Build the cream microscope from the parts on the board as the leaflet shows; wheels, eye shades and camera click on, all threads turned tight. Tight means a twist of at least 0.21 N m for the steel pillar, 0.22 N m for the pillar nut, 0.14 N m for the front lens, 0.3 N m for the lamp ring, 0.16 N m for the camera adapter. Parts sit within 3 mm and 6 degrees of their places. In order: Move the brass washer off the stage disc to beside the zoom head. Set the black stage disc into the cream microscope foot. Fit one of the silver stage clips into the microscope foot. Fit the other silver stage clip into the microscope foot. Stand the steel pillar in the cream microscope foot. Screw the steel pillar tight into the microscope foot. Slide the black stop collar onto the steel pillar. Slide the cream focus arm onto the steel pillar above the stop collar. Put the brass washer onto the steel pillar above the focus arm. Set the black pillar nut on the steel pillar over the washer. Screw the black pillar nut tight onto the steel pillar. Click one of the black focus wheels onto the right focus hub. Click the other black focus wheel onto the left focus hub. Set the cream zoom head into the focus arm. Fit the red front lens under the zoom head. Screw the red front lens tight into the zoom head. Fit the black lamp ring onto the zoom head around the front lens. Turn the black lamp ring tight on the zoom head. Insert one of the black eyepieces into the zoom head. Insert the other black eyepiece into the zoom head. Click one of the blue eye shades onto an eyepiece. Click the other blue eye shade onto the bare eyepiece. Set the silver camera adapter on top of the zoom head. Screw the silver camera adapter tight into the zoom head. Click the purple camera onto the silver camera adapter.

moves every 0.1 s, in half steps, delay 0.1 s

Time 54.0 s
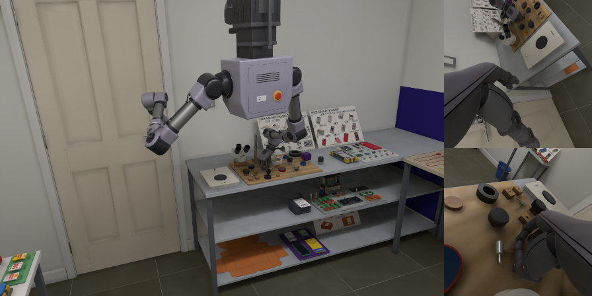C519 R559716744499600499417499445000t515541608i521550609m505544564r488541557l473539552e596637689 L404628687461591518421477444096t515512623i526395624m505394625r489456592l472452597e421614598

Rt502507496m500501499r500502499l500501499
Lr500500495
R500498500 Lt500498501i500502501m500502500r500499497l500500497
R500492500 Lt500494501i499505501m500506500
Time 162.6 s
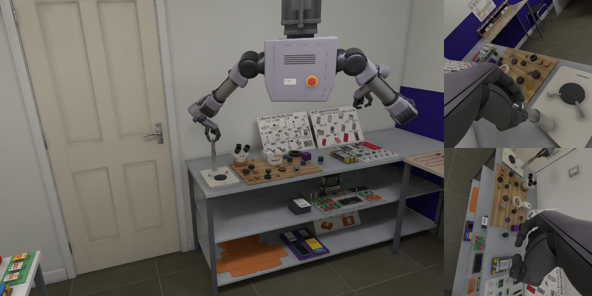C519 R693609702532591527408523532004t515533608i522560609m505544574r489540566l473538559e700595612 L476659742500600500400500507018t515470624i522439625m505436625r488457556l472460551e477592674

L500500500500478500500t499500500i500499500m500499500
L500500500500452500500m500498500
L500502500500426500500t500504499i501494500m500495500r500500501l500500501
L502502500502406500500t500505500i501492500m500495500r500501505l500501504
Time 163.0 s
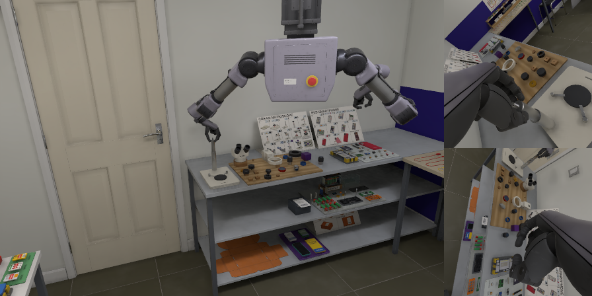C519 R693609702532591527408523532004t515533608i522560609m505544574r489540566l473538559e700595612 L476659742499600499402499482021t515472624i522437625m505434625r488457556l472460551e469591664

L504500501502400500500i501492500r500503506l501503505
L504500501502408498500t500502501i500496501m500499501r500503507l501502506
L504500503502414498500m500501500r500501505
L504500503502414498500i500501500m500501500r500500504l500500503
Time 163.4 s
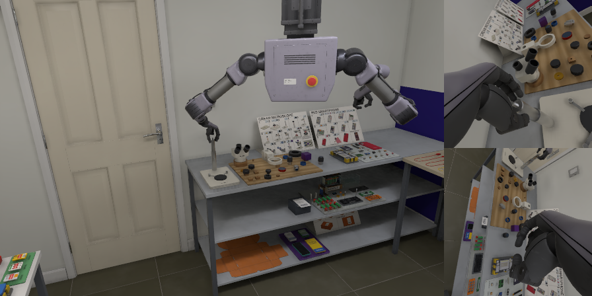C519 R693609702532591527408522532004t515533608i522560609m505544574r489540566l473538559e700595612 L476660742499600498437498422032t515476624i523429625m505429626r489460563l473463557e461588647

L504500503504416501500i500501500l500500502
L502500502504410501500
L502500502502404500500
L499500504502400502500
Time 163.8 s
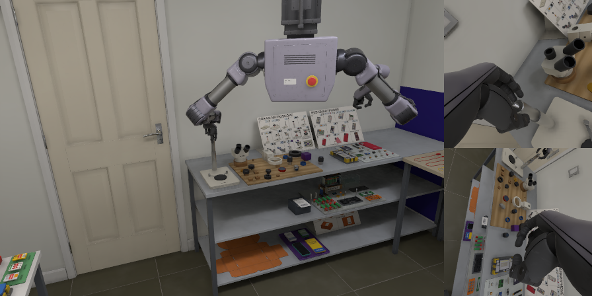C519 R693609702532591527408523532004t515533608i522560609m505544574r489540566l473538559e700595612 L477660743501600499498499400031t515476625i523430625m505430625r489460566l473463559e468598638

L499500506501392504500
L497500504499392504500
L497500504500392502500
L495500503500392502500
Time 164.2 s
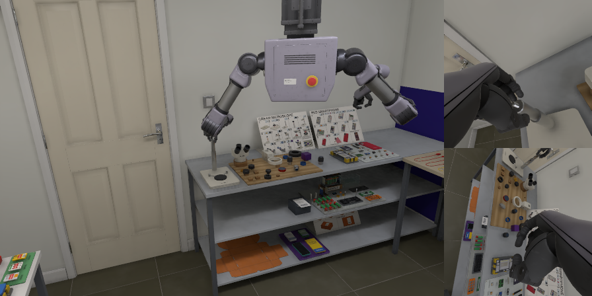C519 R693609702532591527408523533004t515533608i522560609m505544574r489540566l473538559e700595612 L476659744501600500570499428031t515476625i523430625m505430625r489460566l473463559e489612645

L498500502499392504500
L498498502497402504500
L498500500497418504500
L498500500497442504500
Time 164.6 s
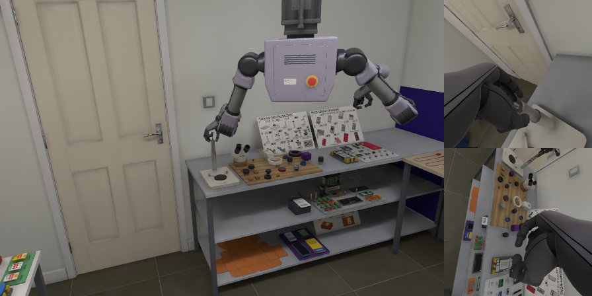C519 R693609702532591527408523533004t515533608i522560609m505544574r489540566l473538559e700595612 L475659744501600501600499495031t515476625i523430625m505430625r489460566l473463559e504614662

L500500500498472502500
hold
L500500498
hold
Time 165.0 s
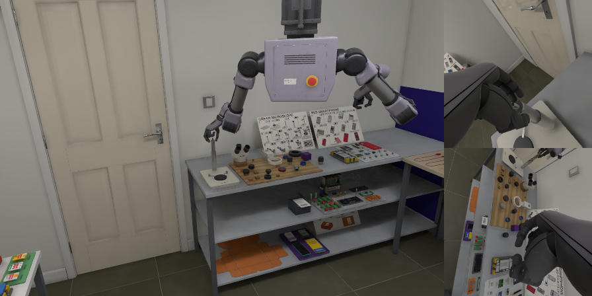C519 R693609702532591527408523532004t515533608i522560609m505544574r489540566l473538559e700595612 L475659744500600500599500514031t515476625i523430625m505430625r489460566l473463559e506613665

Lt500496500i500504500m500503500
Lt500495500i500505500m500505500
L500500500500502500500t500495500i500505500m500505500
Lt500495500i499505500m500505500
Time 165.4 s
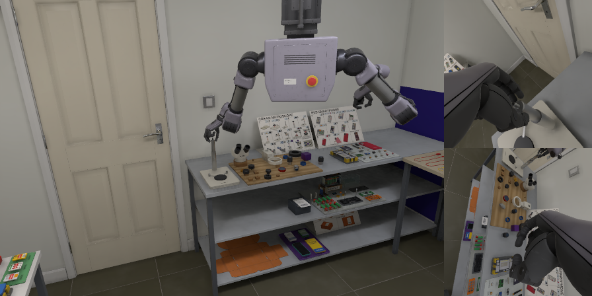C519 R693609702532591527408523532004t515533608i522560609m505544574r489540566l473538559e700595612 L475659744500600500599500514024t515473625i522434625m505434625r489460566l473463559e506613665

L500500498500506500500t500499500i500503500m500502500
L500500500500510500500t501485495i499507498m500507497r500500499l500500499
L500500500500526500500t503470488i499513495m500514494r500500497l500500497
L500500500500548500500t504464484i499516494m500516492
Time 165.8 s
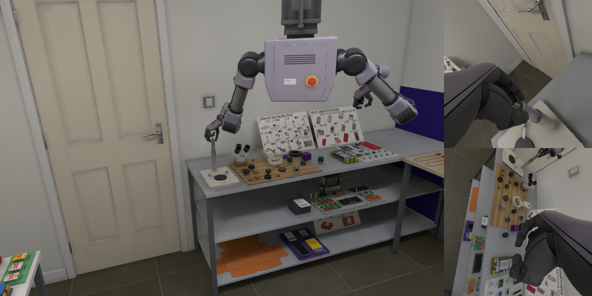C519 R693609702532591527408523532004t515533608i522560609m505544574r489540566l473538559e700595612 L476659744500600500600500507017t515470624i522438625m505436625r489460565l473462559e504614662

L500500500500570500500t503468485r500500497
L500500498500590500500t503467485i499515494m500517492r500500497l500500498
L500500498500602498500t503469487m500516493l500500498
L500500498500606498500t503471488i499514495r500500497l500500498
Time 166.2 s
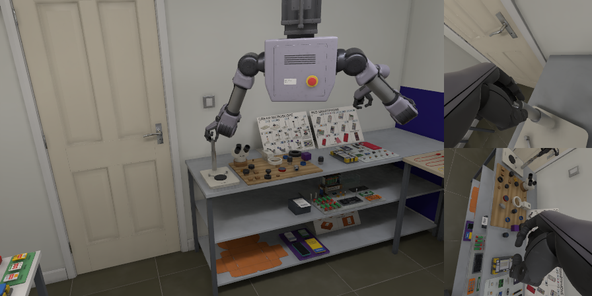C519 R693609702532591527408523532004t515533608i522560609m505544574r489540566l473538559e700595612 L476660744500600499587500451015t515468624i522439625m505437625r489460561l473462556e492613647

L500500498500604498500t502472489i499512496m500514494r500499497l500499498
L501500496500604498500t502474490i499511496m500513494l500499498
L501500496500602498500t501476491i499510496m500512495r500499498l500499498
L501500496500598498500t501478492i499510497r500499498l500499498
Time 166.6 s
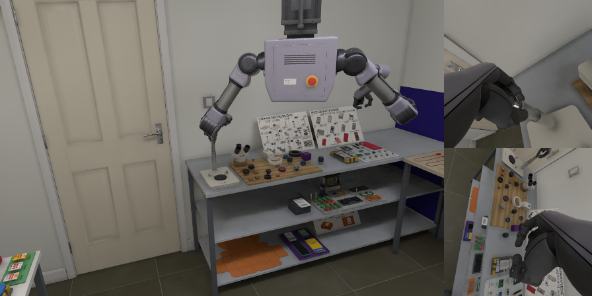C519 R693609702532591527408522532004t515533608i522560609m505544574r489540566l473538559e700595612 L476660743499600499526499403016t516469624i522439625m505437625r488459558l473462553e472601639

L501500496501594496500t501479493i499509497m500511496
L499500496501590496500r500499499l500499499
L499502496500588498500t502478492m500512495r500499499l500499499
L498502498498586498500
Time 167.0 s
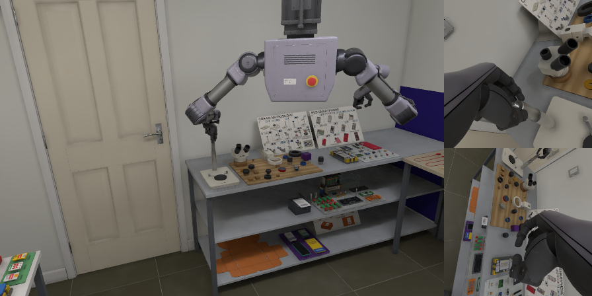C519 R692609702532591527408523532004t515533608i522560609m505544574r489540566l473538559e700595612 L476660743499600500459499409016t515469624i522439625m505436625r488458556l472461551e461589644

L498500498498588498500
L498500498498592498500t501476491i499511496
L496502497498598500500m500513495
L498500498498598498500
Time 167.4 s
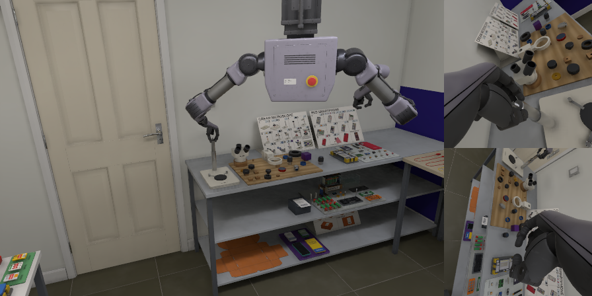C519 R693609702532591527408523533004t515533608i522560609m505544574r489540566l473538559e700595612 L476660742499600500407499464016t515469624i522439625m505436625r488457555l472460551e467590660

L498500498498586498500
L500500498498562500500m500514494
L502500498498530502500
hold
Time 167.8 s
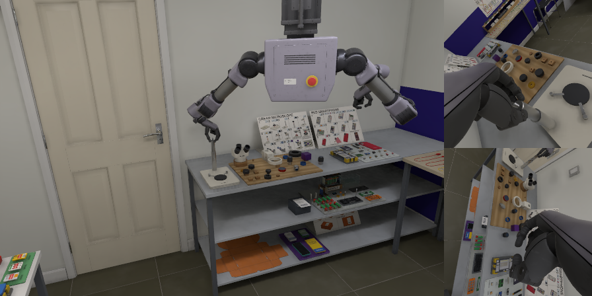C519 R693609702532591527408523532004t515533608i522560609m505544574r489540566l473538559e700595612 L475660742500600501400500507016t515469624i522439625m505436625r488457555l472460551e477592674

L502500498498502500500
hold
Lt502477492i499509497m500513495
Lt501487496i500505498m500507497
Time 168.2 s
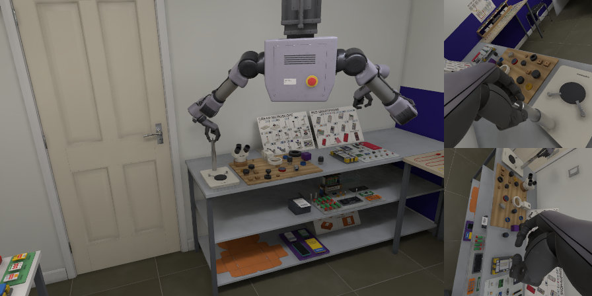C519 R693609702532591527408523532004t515533608i522560609m505544574r489540566l473538559e700595612 L475660742500600500400500509016t515469624i522439625m505437625r488457555l472460551e477592674

L502500498498498500500t500499500i500501500m500501500
L502500498498496500500t500501500i500499500m500499500
L500500498500494500500
L500502498500482500500i500499500m500499500
L500502500500458500500t500500499i500498500m500499500
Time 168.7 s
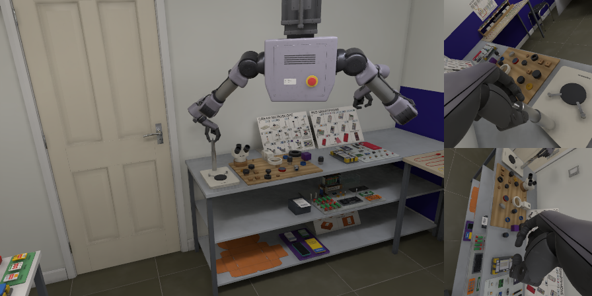C519 R693609702532591527408523532004t515533608i522560609m505544574r489540566l473538559e700595612 L476660742500600500400500505020t515472624i522438625m505435625r488457555l472460551e476592672

L500502500500432500500t500503500i500495500m500495500
L502500500500410500500t500506500i501493501m500494500r500502505l500501504
L504500501502400500500t500505500r500501505
L506500501502406498500t500502500m500499500r500500507l500501505
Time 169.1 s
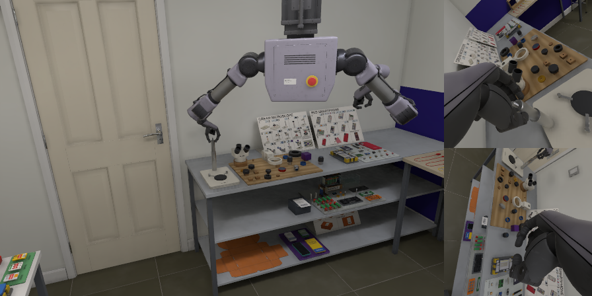C519 R693609702532591527408522532004t515533608i522560609m505544574r489540566l473538559e700595612 L475660742499600498413498451029t515475624i522432625m505430625r488459558l472461553e463589654

L505500503502412498500i500499500r500501506l500501505
L503498505502412500500
L504498503504414501500r500501503l500501503
L503498505504414501500
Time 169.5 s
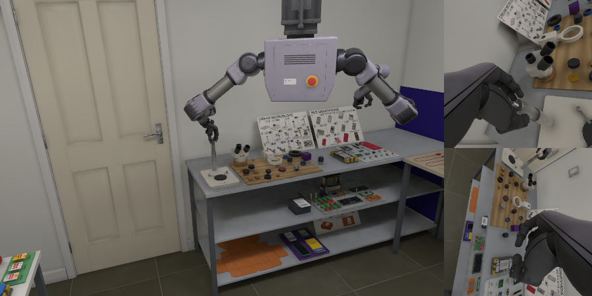C519 R693609702532591527408523532004t515533608i522560609m505544574r489540566l473538559e700595612 L476660742500600498462498408031t515476624i523430626m505430625r489460565l473462558e462591642

L501500504504406501500r500500501
L501500506502398500500
L499500506502394502500
L497498505501392504500
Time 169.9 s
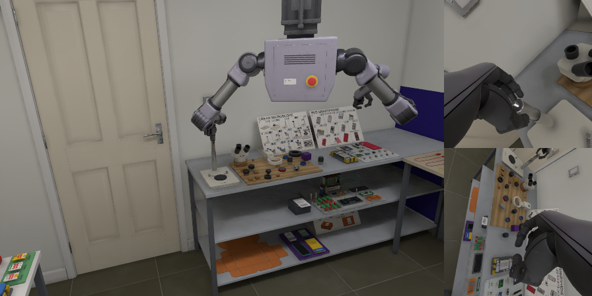C519 R693609702532591527408523532004t515533608i522560609m505544574r489540566l473538559e700595612 L476660743501600499532499405031t515476624i523430626m505430625r489460566l473462559e477605639

L497498504501392504500
L497500504500392502500
L497500504500392502500
L497498504497400504500
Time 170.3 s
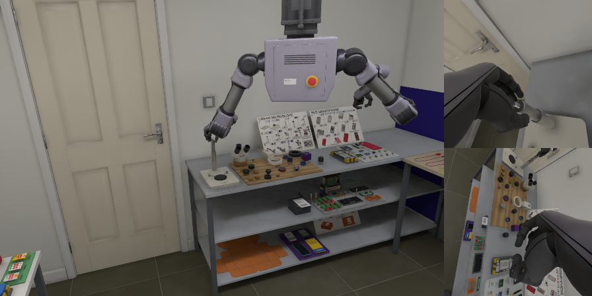C519 R693609702532591527408523533004t515533608i522560609m505544574r489540566l473538559e700595612 L476660744501600500591499458031t515476624i523430626m505430625r489460566l473462559e497614653

L500498502497412504500
L500498500498436502500
L500500498498468502500
hold
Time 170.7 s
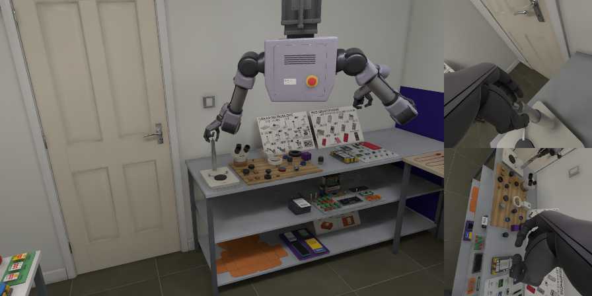C519 R693609702532591527408523533004t515533608i522560609m505544574r489540566l473538559e700595612 L475660744501600500599499513031t515476624i523430626m505430625r489460566l473462559e505613665

hold
L500500500500500500500
hold
Lt500498500i500503500m500503500
L498500502t500496500i499506500m500505500
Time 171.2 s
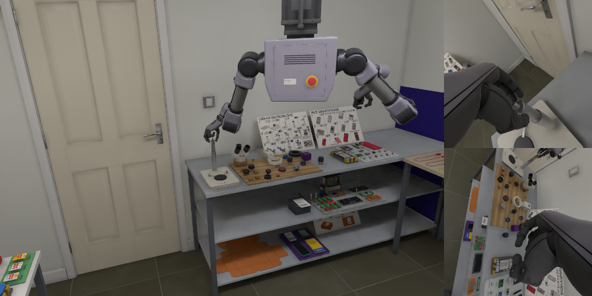C519 R693609702532591527408523532004t515533608i522560609m505544574r489540566l473538559e700595612 L475660744500600500599500514030t515476624i522431626m505430625r489460566l473462559e505613665

Lt500496500m500505500
L500500502502502500500t500496500i499506500m500505500
L500500500502504500500t500501500m500505500
L500500500500508500500t501493499i500504499m500503499r500500499
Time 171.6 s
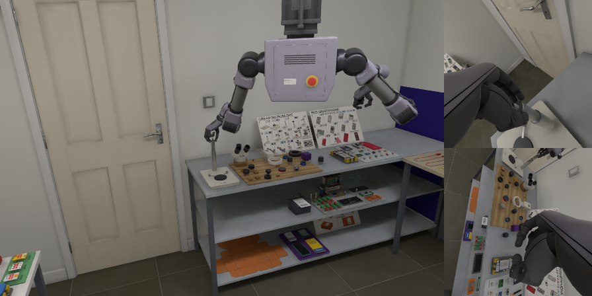C519 R693609702532591527408523532004t515533608i522560609m505544574r489540566l473538559e700595612 L475660744500600500599500513021t515473624i522438626m505436626r489460566l473462559e505613665

L500500500500522500500t502480494i499509497m500508496r500500497l500500498
L502500500500544500500t504468487i499514494m500513493
L500500500500566500500t503468486i499514494m500514493r500500497l500500497
L500500498500586500500t503467485i499516493m500518492r500500497
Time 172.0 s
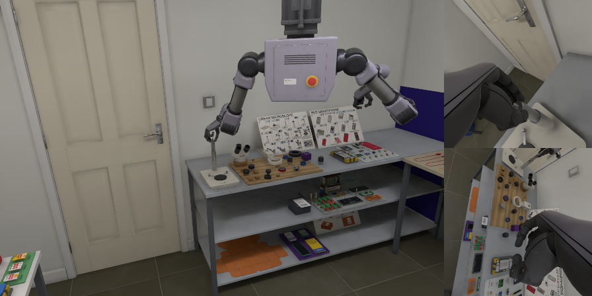C519 R693609702532591527408523532004t515533608i522560609m505544574r489540566l473538559e700595612 L476660744500600500598500481015t516469623i522441624m505437625r489460563l473462557e501614657

L500498498500600500500t502468486i499515494m500517492l500500498
L500498498500606500500t502470487i499514495m500516493r500500497l500500498
L501498496502608500500t502472489i499513496m500515494r500499497l500500498
L499500496502608500500t501475490i499511496m500513494l500499498
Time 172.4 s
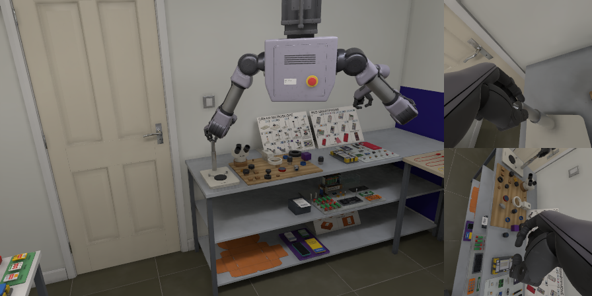C519 R693609702532591527408523532004t515533608i522560609m505544574r489540566l473538559e700595612 L476660744500600500558500419014t516469624i521441625m505437625r489459559l473462554e484609642

L499500496500598500500t500478492i499510496m500511495r500499497l500499498
L496498497500564498500t500481494i499508497m500510496r500499498l500499498
L496498499500544498500t499483494i499507497m500509496r500499498l500499498
L496500499500534498500t499484495r500499499
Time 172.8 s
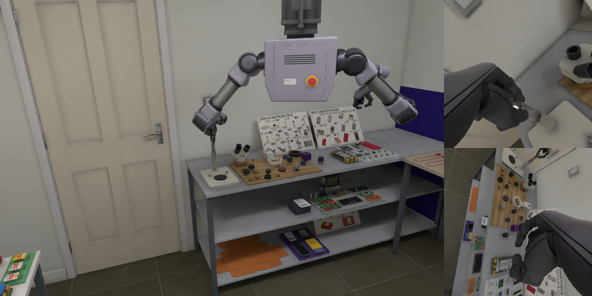C519 R693609702532591527408523532004t515533608i522560609m505544574r489540566l473538559e700595612 L477660743500600500508500400015t516470624i522441625m505437625r488458556l473461552e469599638

L496500499500532500500i500507498r500499499l500499499
L496498499500532500500t499481494i499508498m500510496l500499499
L496498499500534500500t500477492i499510497m500512495
L496500499500550500500
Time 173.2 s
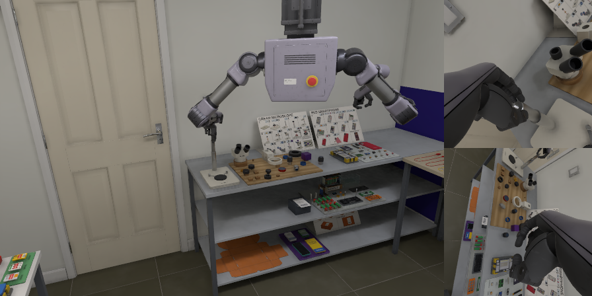C519 R693609702532591527408523532004t515533608i522560609m505544574r489540566l473538559e700595612 L477660743500600500483500401015t515470624i522441625m505437625r488457556l472460551e465594640

L495502497498570500500t500479492
L495502497498584500500t500480493i499509497m500511495
L492500498500588500500
L492500498500588500500
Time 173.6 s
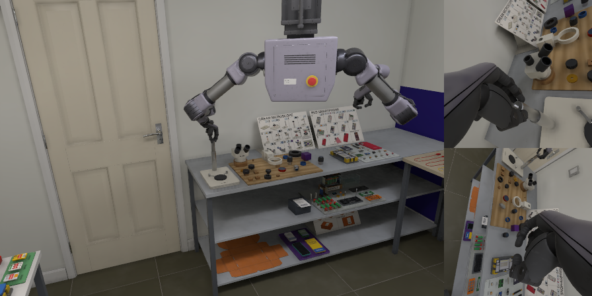C519 R693609702532591527408523532004t515533608i522560609m505544574r489540566l473538559e700595612 L476660742499600500432500427015t515469624i522441625m505437625r488457556l472460551e461588649

L492500500500594500500
L492500500500600500500
L493500503498592500500
L495500503498576502500
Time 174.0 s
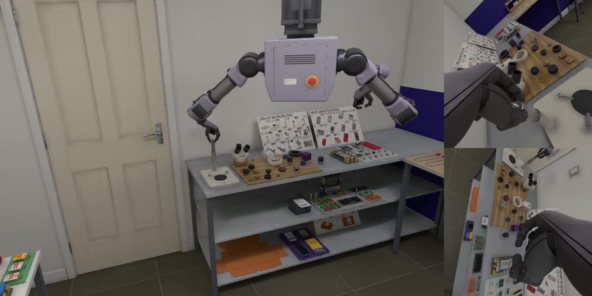C519 R693609702532591527408523532004t515533608i522560609m505544574r489540566l473538559e700595612 L476660742500600501401500489015t515469624i522441625m505436625r488457556l472460551e472592668

L498500502498546502500
hold
hold
hold
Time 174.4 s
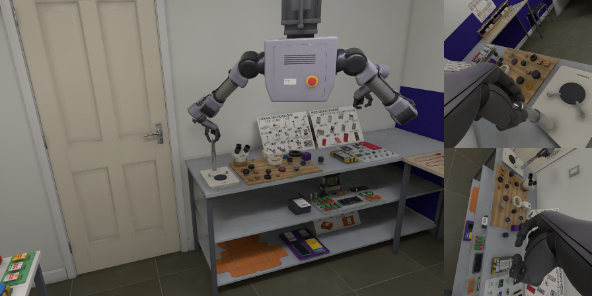C519 R693609702532591527408523532004t515533608i522560609m505544574r489540566l473538559e700595612 L475660742500600500400500509015t515469624i522441625m505436625r488457556l472460551e477592675

L500500502500498500500t500489497i500505498m500507498
L500500502500496500500t500499500i500501500m500501500
L500500502500496500500t500501500i500499500m500499500
L500500502500490500500
